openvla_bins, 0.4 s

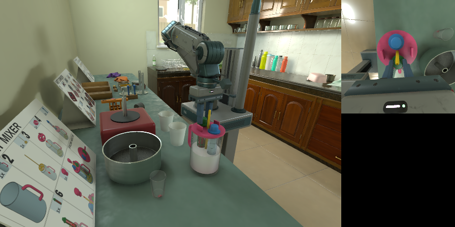R 118 20 633, -2 93 36, -86 17 -48, 24. Base. Camera 447, 1 -93 -38

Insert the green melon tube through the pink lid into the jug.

128 131 129 128 128 128 34 128 128 128
